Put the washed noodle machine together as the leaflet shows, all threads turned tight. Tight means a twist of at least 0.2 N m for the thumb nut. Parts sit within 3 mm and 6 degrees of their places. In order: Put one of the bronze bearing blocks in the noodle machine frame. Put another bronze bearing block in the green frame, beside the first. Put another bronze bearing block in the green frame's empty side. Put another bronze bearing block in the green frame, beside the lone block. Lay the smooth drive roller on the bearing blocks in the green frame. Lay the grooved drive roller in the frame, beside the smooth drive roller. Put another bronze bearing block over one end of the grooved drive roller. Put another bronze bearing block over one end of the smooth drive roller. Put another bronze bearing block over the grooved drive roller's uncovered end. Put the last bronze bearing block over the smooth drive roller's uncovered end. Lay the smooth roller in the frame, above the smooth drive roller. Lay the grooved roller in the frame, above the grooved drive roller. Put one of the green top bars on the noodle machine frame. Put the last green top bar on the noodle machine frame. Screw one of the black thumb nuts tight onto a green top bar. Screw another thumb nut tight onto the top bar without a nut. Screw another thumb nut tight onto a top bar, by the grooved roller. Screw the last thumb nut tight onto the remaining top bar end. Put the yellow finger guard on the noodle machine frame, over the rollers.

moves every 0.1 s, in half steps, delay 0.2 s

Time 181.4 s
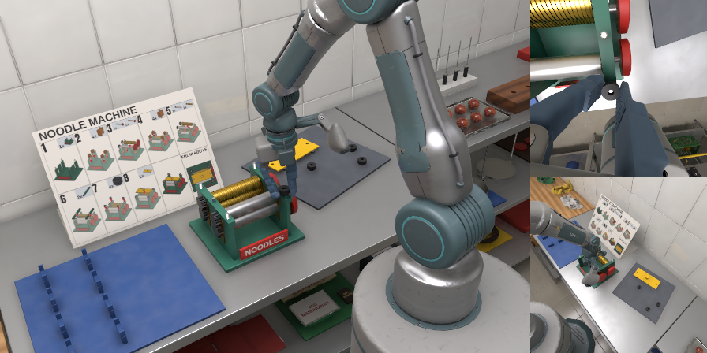C535 R503703519508600502598491516024e540568469

R497496486498614502500
R496496489498614502500
R494496491498614500500
R492496491498612500500
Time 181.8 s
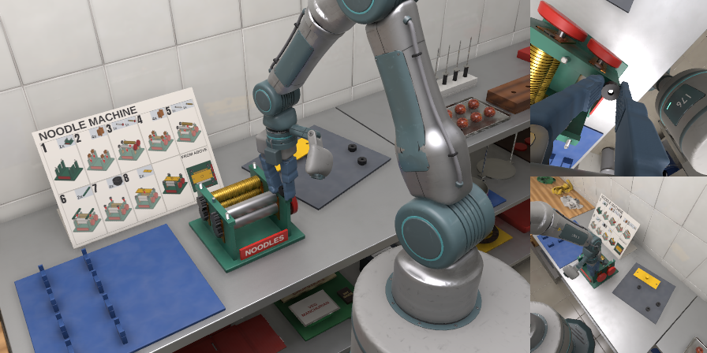C535 R502703516506600495578492437024e540568470

R491496494498612500500
R491496496498614500500
R492496500498614502500
R492496502498614502500
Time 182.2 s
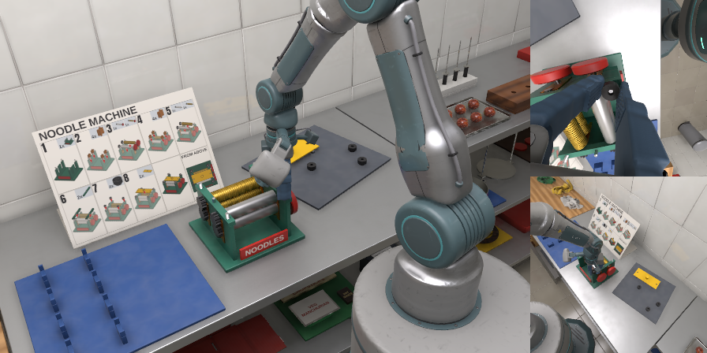C535 R499703515500600492494492401024e541568471

R493496504498614502500
R495496505498614502500
R497496507498612502500
R498496509498612502500
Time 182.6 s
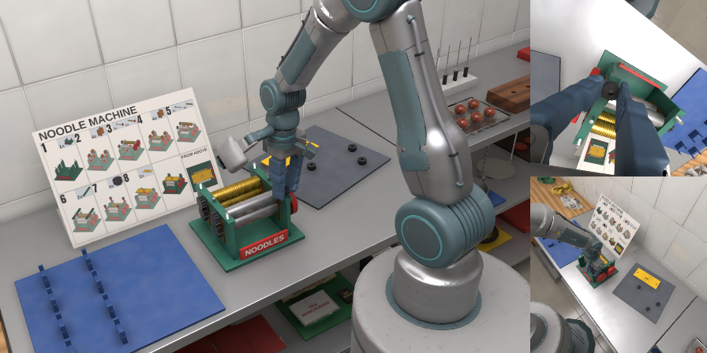C535 R497703517494600495428492431023e542568470

R502496508498614502500
R504496507500614502500
R505496507500614502500
R507496507500614502500
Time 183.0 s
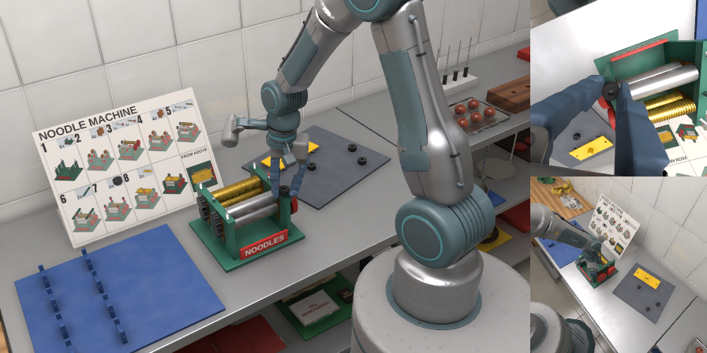C535 R497703520492600502402492519023e542567469

R509496506500614502500
R511496504500614502500
R513496502502614502500
R514496499502612500500
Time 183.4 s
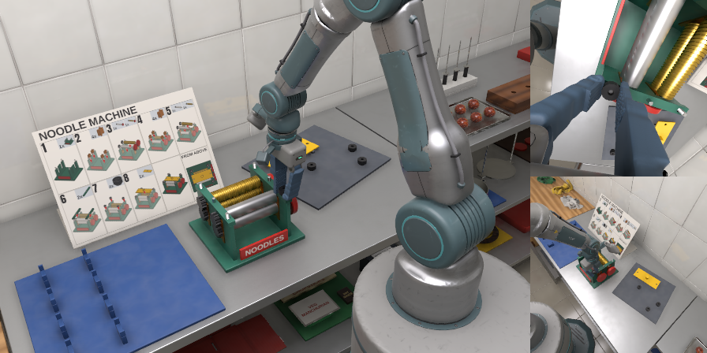C535 R498703521495600506441492580024e542567469

R514496497502612500500
R513496495502606500500
R507496496502566500500
R504496497502524500500
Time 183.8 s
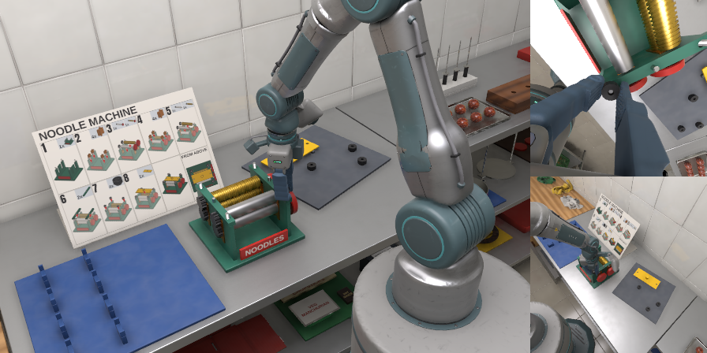C535 R501704522502600508531492595024e541567469

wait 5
R502494500
hold
hold
R502494500502500500511
hold
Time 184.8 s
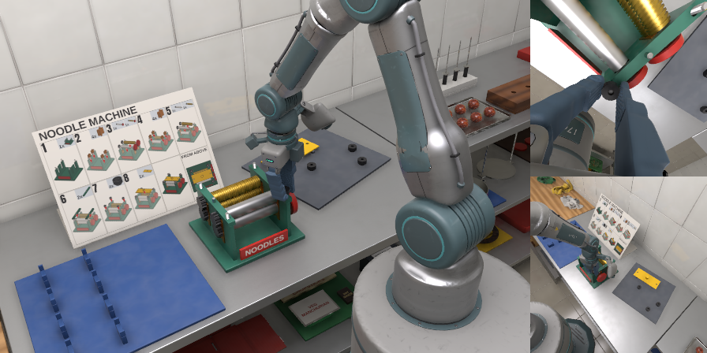C535 R501704521504600507549492587024e541568469

hold
hold
R498498500500474500500
R493500505500430500500
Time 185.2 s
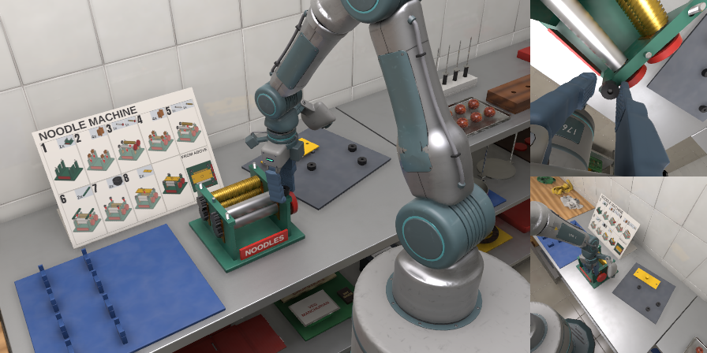C535 R502703522504600508549491587035e541567468

R491498506500400500500
R488498500500392500500
R487498494500390500500
R486498493500390502500
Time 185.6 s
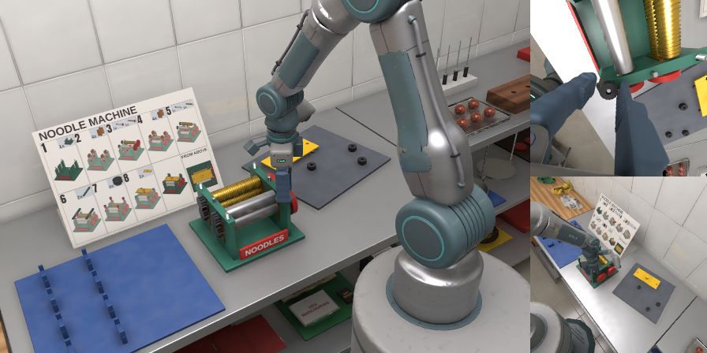C535 R500703523500600509497491600035e541567469

R488498490500390502500
R489498488500388502500
R493498485500388500500
R495496485500390500500
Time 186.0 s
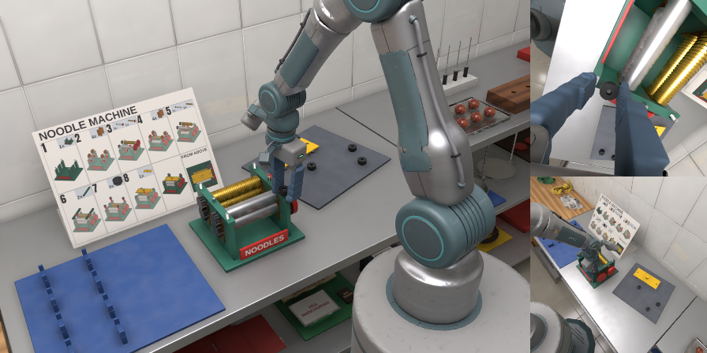C535 R497703521494600506432491572035e542567469

R499496484500390500500
R503498483500390500500
R505498483500390500500
R507498484498390500500
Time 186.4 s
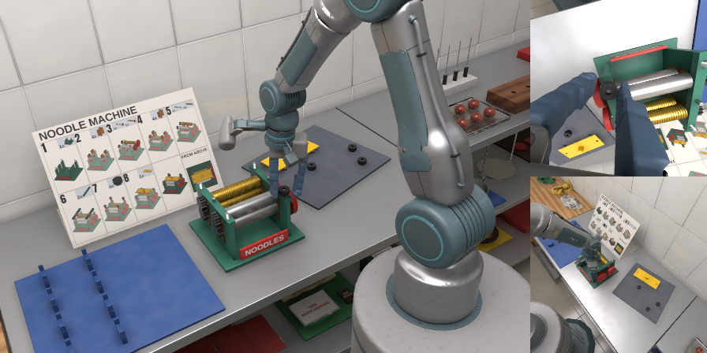C535 R496703518492600499401492488035e542567469

R511498486498388500500
R514498489500388500500
R515498491500390500500
R515498493500390500500
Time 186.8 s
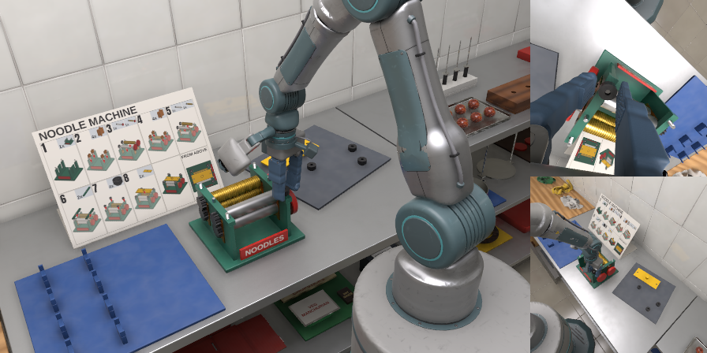C535 R497703515495600493443492418035e542568470

R516498497500390500500
R518498500500390498500
R517498505500390498500
R514498507500390498500
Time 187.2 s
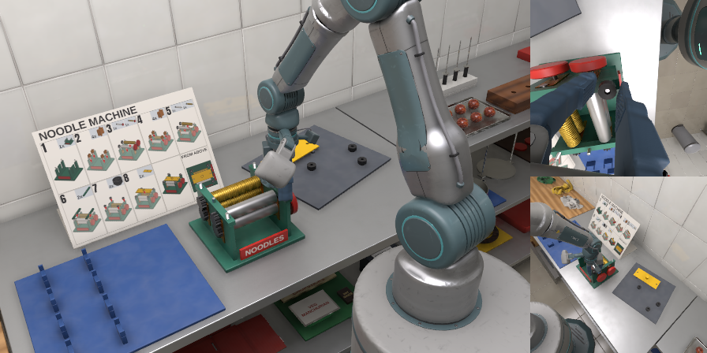C535 R501703514501600492522492403035e541568470

R512498508502390500500
R510498510502390500500
R509498513502390498500
R505498515502390498500
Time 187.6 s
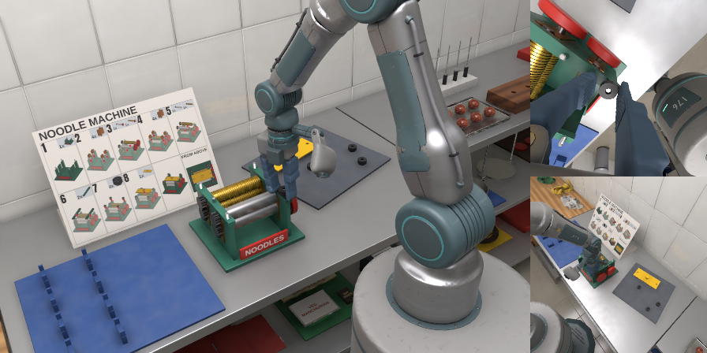C535 R503703516507600496587492451035e541568470

R500498512500408500500
R497498505500440500500
R496498503502468500466
hold
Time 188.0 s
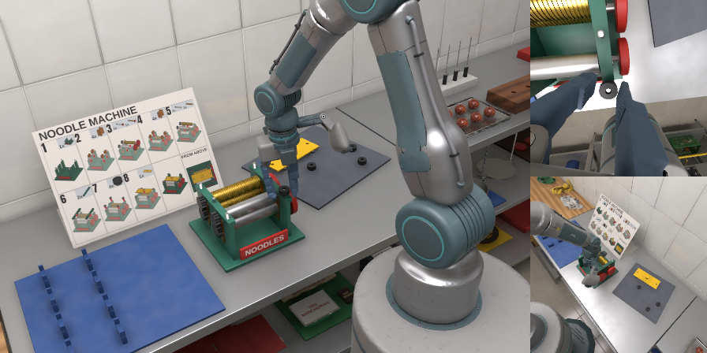C535 R504703519508600501597492521035e540568470

R500498498500498500500
hold
hold
hold
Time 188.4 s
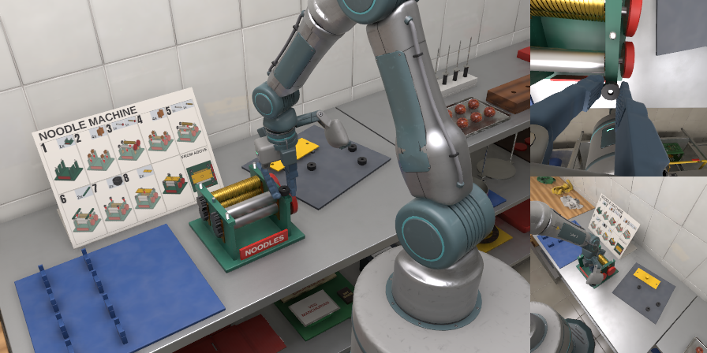C535 R503703520508600503595491530024e540568469

R505496495500526500500
R504496489500572500500
R503496485500604500500
R501496485500612500500
R499496486500612500500
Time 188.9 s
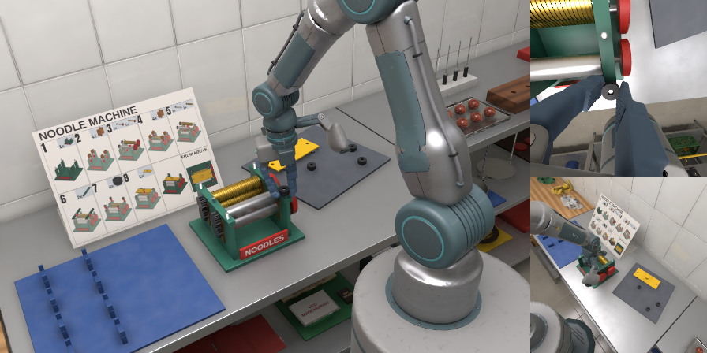C535 R503703519509600501599491506024e540568470

R495496487498614502500
R494496489498614502500
R492496489498614500500
R490496492498614500500
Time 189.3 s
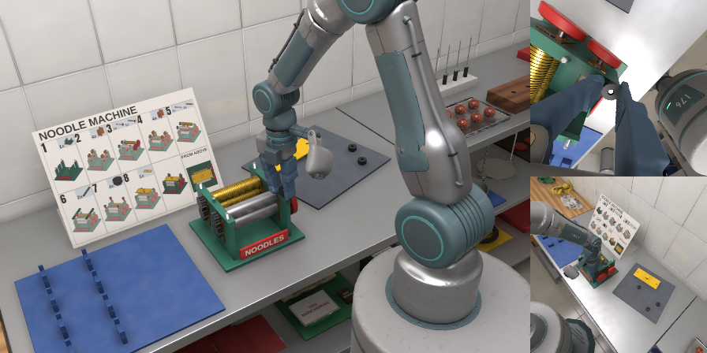C535 R502703516506600495571492430024e540568470

R491496496498614500500
R491496498498614502500
R490496500498614502500
R492496502498614500500
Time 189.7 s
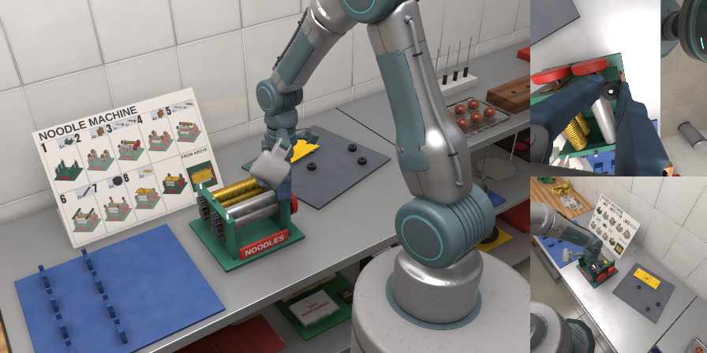C535 R499703516500600492494492401023e541568471

R493496504498614500500
R495496505498614502500
R497496507500614502500
R500496508500614502500
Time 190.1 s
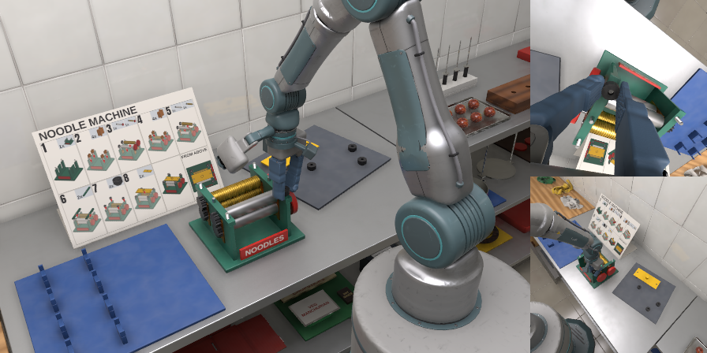C535 R497703517494600495421492439023e542568470

R502496510500614502500
R504496509500614502500
R508494509500614502500
R509494506500614502500
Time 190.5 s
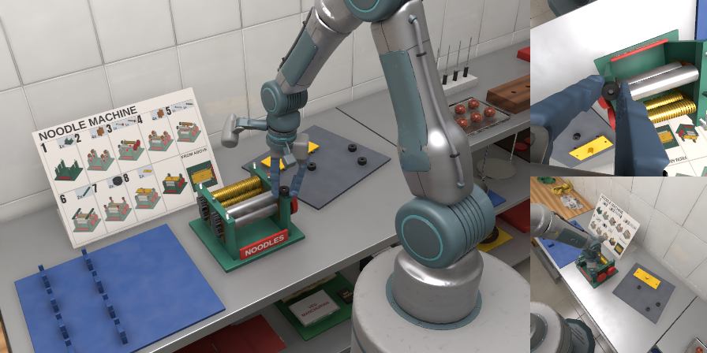C535 R497703519492600502402492519023e542567469

R511494506500614502500
R513494504500614502500
R515494501502614502500
R514494499502612500500
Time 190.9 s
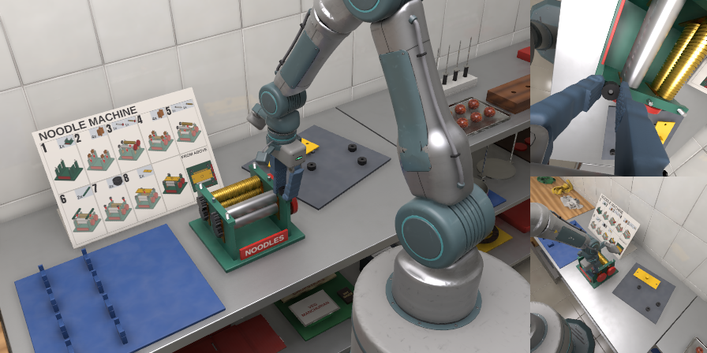C535 R498704522496600507450492586023e542567468

R515494495502612500500
R511494496502588500500
R507494496500542500500
R504494497500510500500
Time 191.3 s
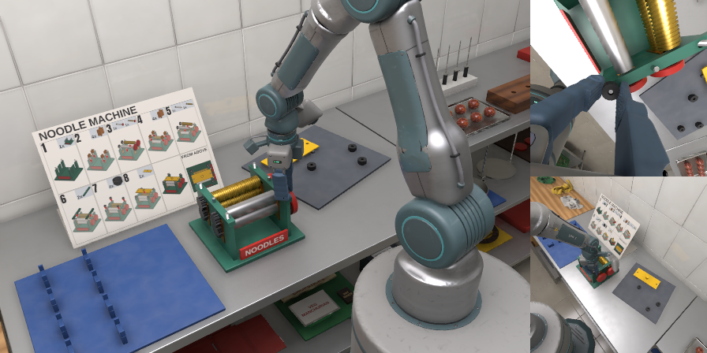C535 R501704522502600508531492595023e541567468

hold
hold
R502494500500500500511
hold
hold
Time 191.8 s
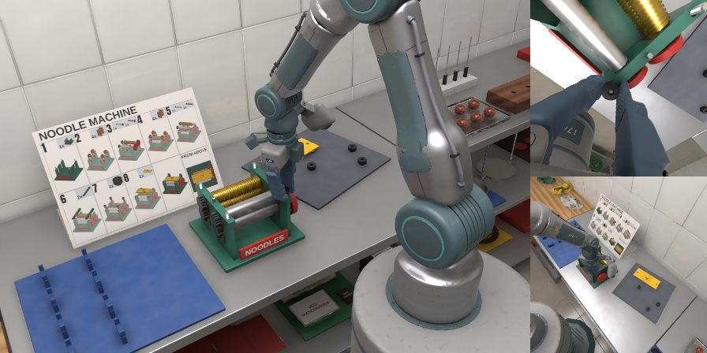C535 R501704521504600507549492587023e541567469

hold
R502498498
hold
R498498500502474500500
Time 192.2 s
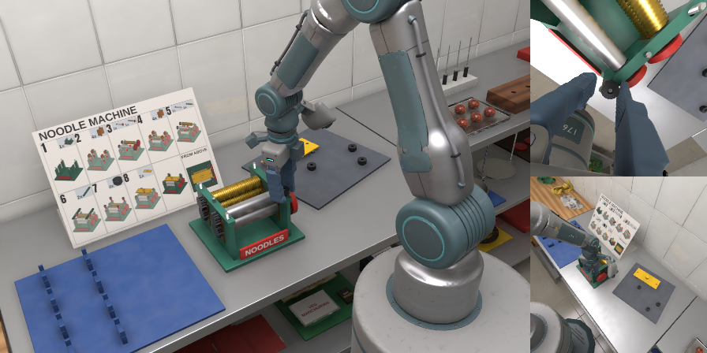C535 R502703522504600507549492587035e541567469

R495498505502430500500
R491498504500398500500
R486498503500390500500
R485498497500388500500
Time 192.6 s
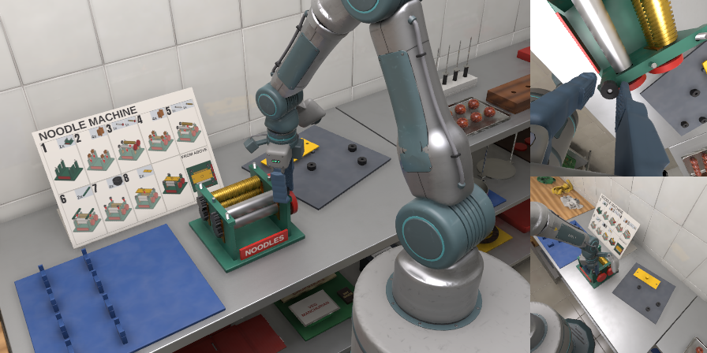C535 R501703522501600509517491598035e541567468

R486498493500388500500
R490498490500388502500
R491496487500388502500
R493496485500388500500
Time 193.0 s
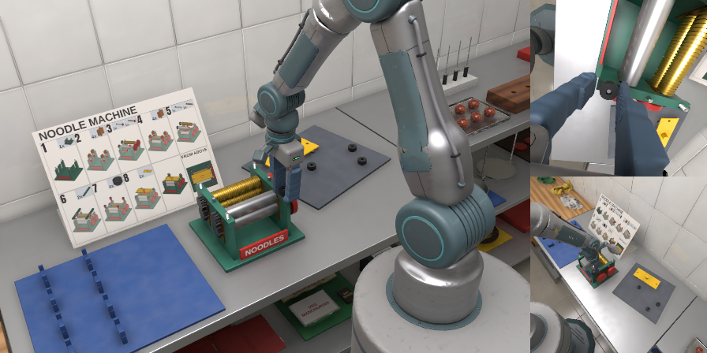C535 R497703522495600507438492578035e542567469

R495498483500388500500
R498498482500388502500
R503498483500388500500
R505498483500390500500
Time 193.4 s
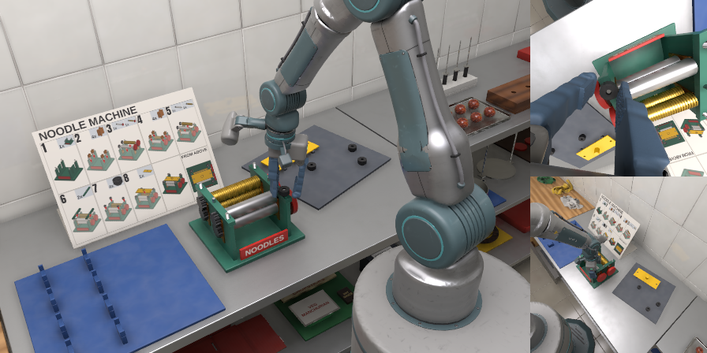C535 R496703519491600501401491506035e542567469

R507498484498390500500
R512498487498388500500
R514498489500388500500
R515498491500388500500
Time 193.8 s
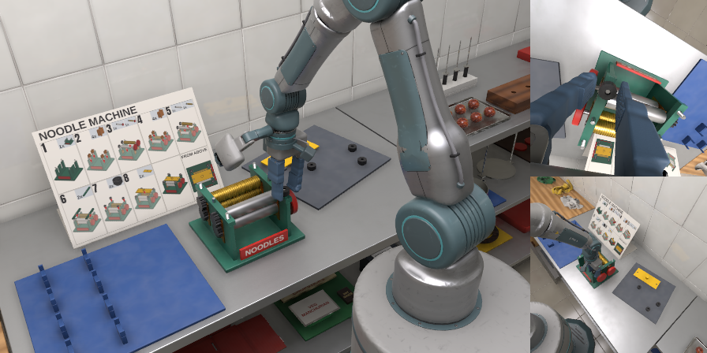C535 R497703516493600494429491430035e542568470

R517498495500388498500
R516498499500388498500
R516498501500390500500
R517498503500390500500
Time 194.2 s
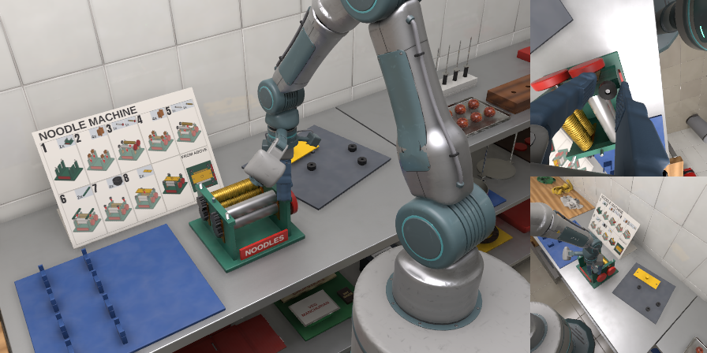C535 R500703514500600491505491400035e541568470

R516498507502388500500
R510498508502406500500
R504498507500438498500
R501498504500468498466
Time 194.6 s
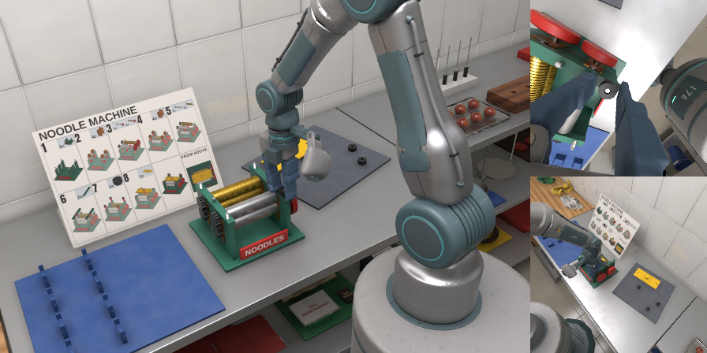C535 R503703516506600495577492436035e541568470

hold
hold
hold
hold
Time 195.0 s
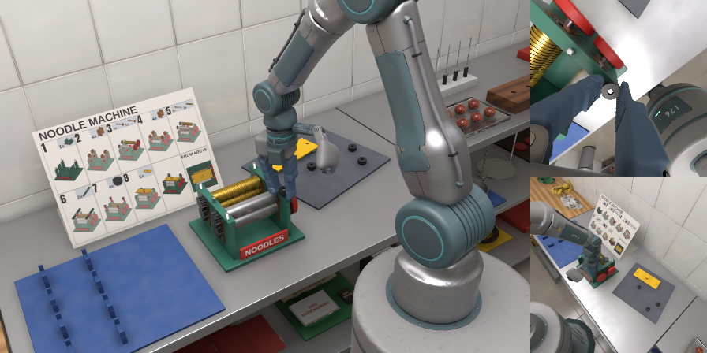C535 R502703517507600496588492454024e540568470

hold
R505496497500500500500
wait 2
R500496492500546500500
R498496488500592500500
R494496489500610500500
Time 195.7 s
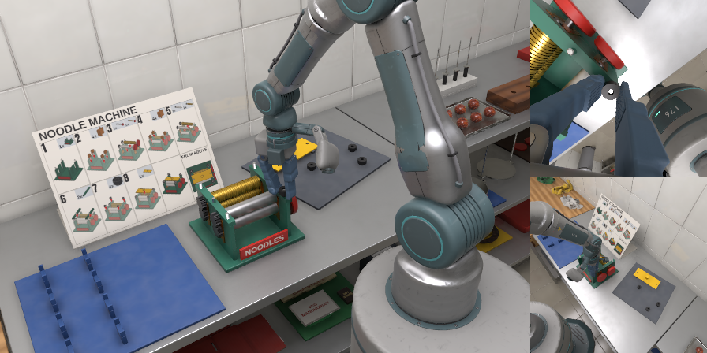C535 R502703517507600496587492451023e540568470

R492496489500610500500
R490496492498610502500
R491496494498610502500
R491496496498610500500
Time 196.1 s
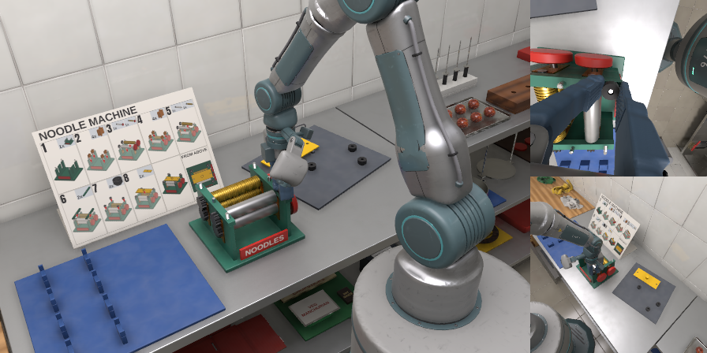C535 R500703516502600492526492404023e540568471

R490496500498610500500
R490496502498612500500
R493496504500612502500
R493496505500610502500
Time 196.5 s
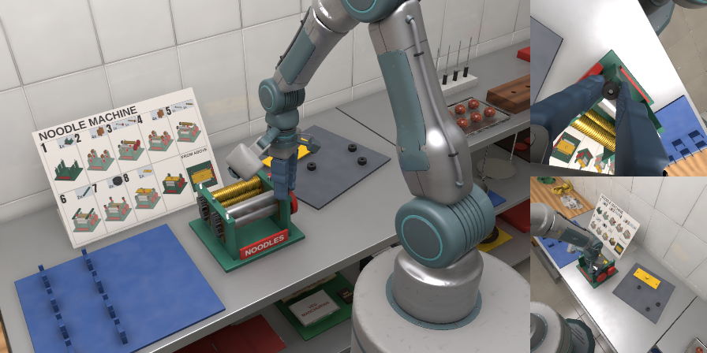C535 R498703516496600493448492415023e541568471

R495496507498610502500
R498496509498610502500
R500496508500612502500
R502496510500612502500
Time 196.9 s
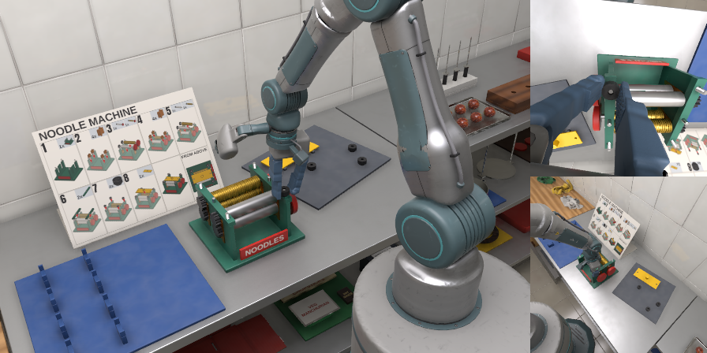C535 R497703518492600498402492480023e542568470

R504496509500610502500
R507496507500610502500
R509496506500608502500
R509496504500596502500
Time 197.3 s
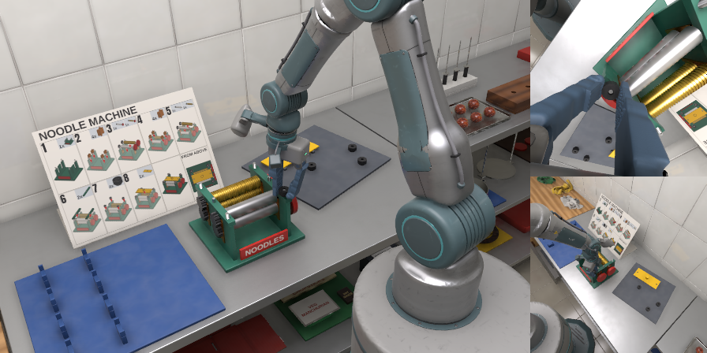C535 R497703521493600505418492557023e542567469

R509496502500582502500
R508496500502576500500
R510496500502572500500
R506496499500548500500
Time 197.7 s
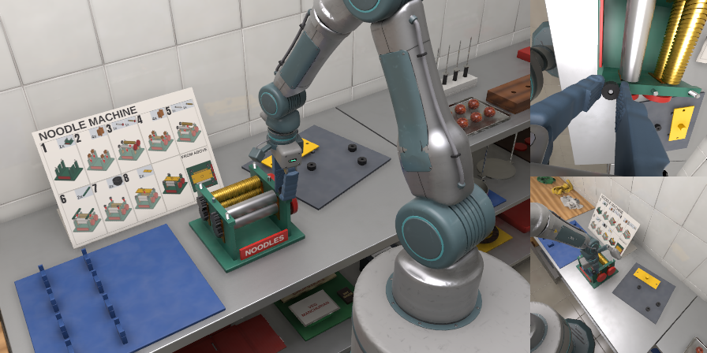C535 R499703522497600508472492596023e542567468

hold
hold
hold
R502496498502502502510
